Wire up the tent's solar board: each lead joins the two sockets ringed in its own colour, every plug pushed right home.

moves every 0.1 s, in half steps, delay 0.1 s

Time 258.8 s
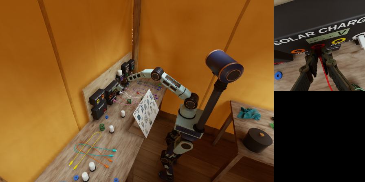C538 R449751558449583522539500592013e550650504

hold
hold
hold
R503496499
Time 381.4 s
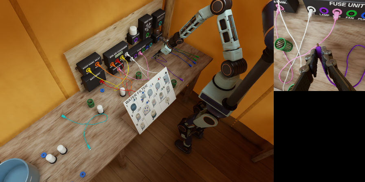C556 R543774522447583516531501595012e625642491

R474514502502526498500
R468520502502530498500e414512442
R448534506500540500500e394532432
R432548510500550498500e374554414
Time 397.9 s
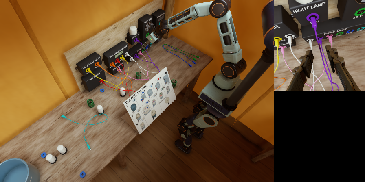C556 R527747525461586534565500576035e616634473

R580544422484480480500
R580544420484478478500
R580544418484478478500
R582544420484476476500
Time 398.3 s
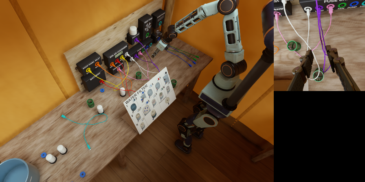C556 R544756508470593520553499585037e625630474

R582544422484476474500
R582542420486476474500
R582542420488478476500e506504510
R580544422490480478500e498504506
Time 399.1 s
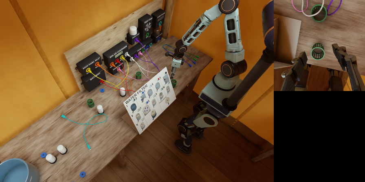C556 R579776476498600501525500597068e627630476

R520544480498498498500
R506528492
hold
hold
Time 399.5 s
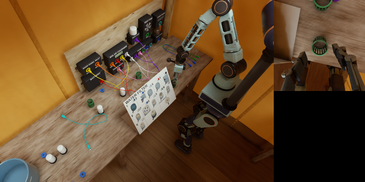C556 R583784472500600500524500597068e619633476

hold
R500518502502500500500
R500536502
R500546502
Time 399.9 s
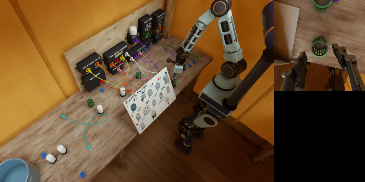C556 R583786472500600500524500597068e618634476

R500546504
R500540502
R498530500
R500516500
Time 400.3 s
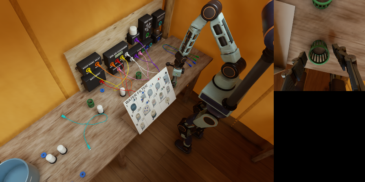C556 R583795472500600500524500597068e607640476

hold
hold
R500500500500500500475
hold
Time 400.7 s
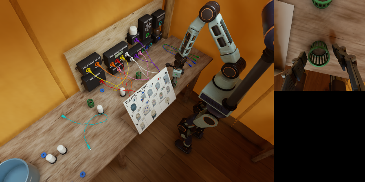C556 R583797473500600501524500597068e604642475

hold
hold
hold
hold
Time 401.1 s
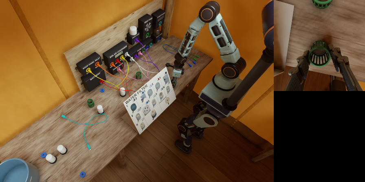C556 R583797473500600501524500597047e604642475

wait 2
R500476502
R498452504500504500500
R492452514500528500500
R486466528500552500500
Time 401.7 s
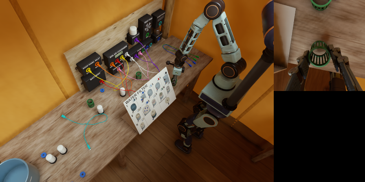C556 R582790473500600501528499596047e610638476

R482490538500560500500e516504518
R484514538500554500500e494518522
R490534526500532500500e474528514
R494540512e464528506
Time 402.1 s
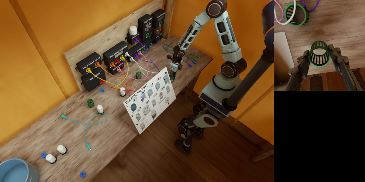C556 R579790481500600500563499577047e614638479

R498526504e474516500
R500510502500500500500e488504498
Re498500498
hold
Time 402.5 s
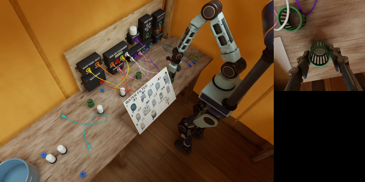C556 R578794481500600500564500576047e609642480

hold
R500504500
R500508500
R500512500
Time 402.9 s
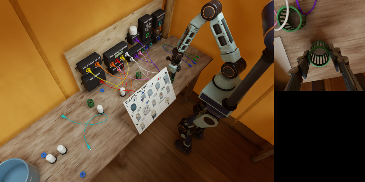C556 R578795481500600500564499576047e609643480

R500512500
R500510500
R500500500500500500521
hold
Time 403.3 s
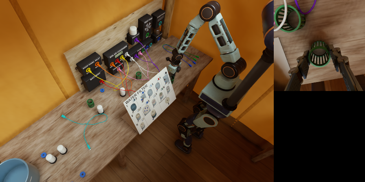C556 R579797482500600500564499577047e607644480

hold
hold
hold
hold
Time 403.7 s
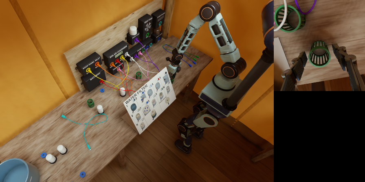C556 R579797482501600500564499577068e607644480

R500474500
R500450500
R500434500
R500436500
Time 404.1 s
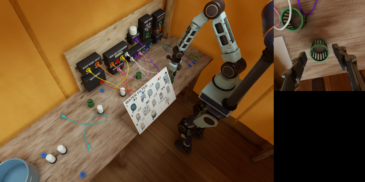C556 R579790482500600501564499577068e611640479

R500460500
hold
R500500500
hold
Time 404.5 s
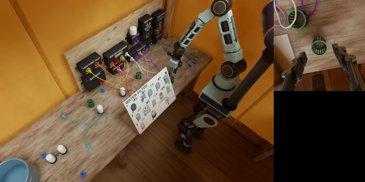C556 R579782481501600500564499577068e619635477

R504500504500496500466
R518500522502478504500
R536498544504456508500
R546498554504440512500
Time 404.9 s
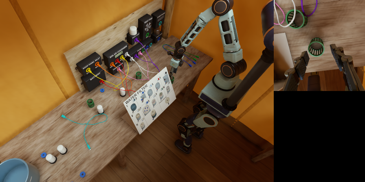C556 R581782485499600501555500584052e621635478

R546498552504432514500
R542498550504428514500
R538498546502428514500e612524556
R536500542500428514500
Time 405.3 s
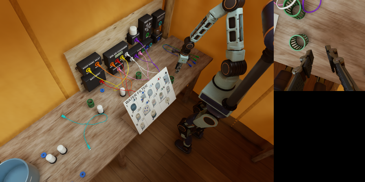C556 R591782496488599500507500600034e637635486

R536498542498428516500
R534498542496428516500
R536498542494428514500
R534500538494428512500
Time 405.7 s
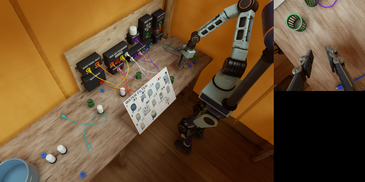C556 R598781505480597489454501589034e667647499

R534500536492428512500
R534500536490428510500e560592528
R534500538488428508500e534586530
R536500538488426506500
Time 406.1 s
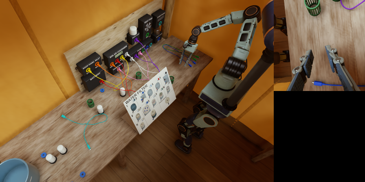C556 R605781513482594471415500552034e687666506

R536502538488426504500
R538504538488428502500
R540506542486426500500
R542512544486426498500e444546532
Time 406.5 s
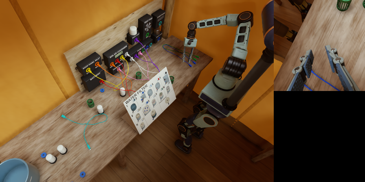C556 R614781522499590456400499500034e685680512

R542522546488428496500e440548530
R540540542490430494500
R532558536492438492500
R518562522496462494500
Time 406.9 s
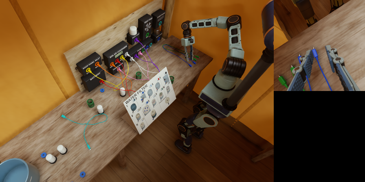C556 R622787532525585453413499450034e673691518

R506554508
R502532502
hold
hold
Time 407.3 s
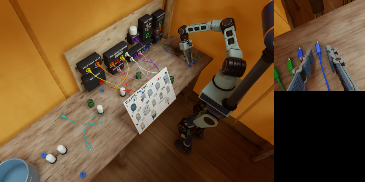C556 R624797533532584455419499441034e667698521

hold
R510498492502504500500
R520498484502508500500e530492494
R516498488e524500496
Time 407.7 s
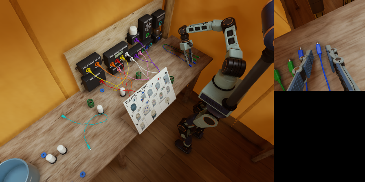C556 R625796532531584456418500443034e668697520

hold
hold
hold
R500502498500500500486
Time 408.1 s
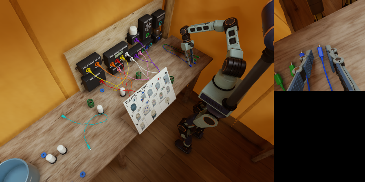C556 R626796531530584455417500444034e671697520

R500504498
R500508500498502500500
R500510500
R500510500
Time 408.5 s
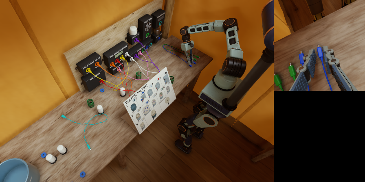C556 R626798531530584454417500445020e671698520

R500510500
R500512500
R500512500
R500510500
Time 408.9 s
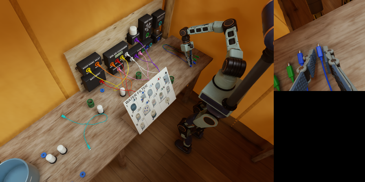C556 R626800531530584454417500445020e670699520

R500510500
R500512500
R500512500
R500510500
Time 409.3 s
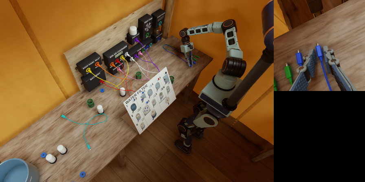C556 R627802531530584454417500445020e670701520

R500500500
hold
hold
hold
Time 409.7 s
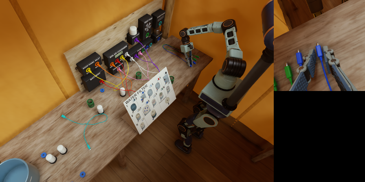C556 R627802531530584455417500445020e670700520

hold
hold
R500500500500500500480
hold
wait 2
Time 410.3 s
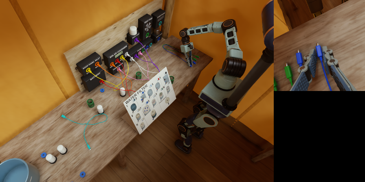C556 R627802531530584455417500445013e670700520

hold
hold
hold
hold
R500478500
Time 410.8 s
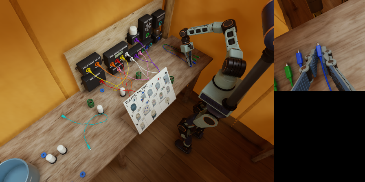C556 R627802531530584455417500445012e670700520

R494456500500504500500
R472442504500520500500
R450442508500540498500
R434460512498556498500e494500500
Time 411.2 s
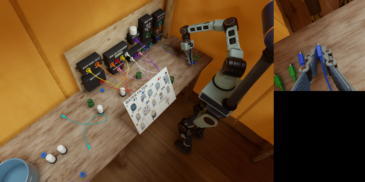C556 R624794531527584453413500450012e670696520

R430480514498566500500e502512500
R438490516500572500500e516510498
R448490518500574500500
R450494518500574502500
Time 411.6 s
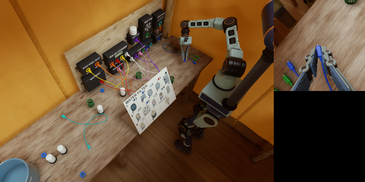C556 R610788534504584445400501495012e670696520

R448500518500572502500
R446502516502572500500
R446504514502574500500
R448504514502572502500e542482484
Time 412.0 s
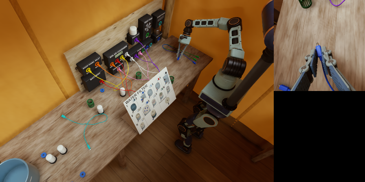C556 R598787538475584451412501548012e677694518

R448504514500572502500e534476484
R448502514500572500500e522466486
R448502514500572500500
R448504514502572500500
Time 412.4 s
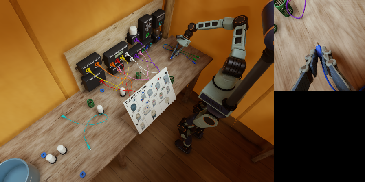C556 R587788541453584472450501587012e683689515

R446504514502572500500
R444504512500572500500
R444504512500572500500
R444502514500568498500
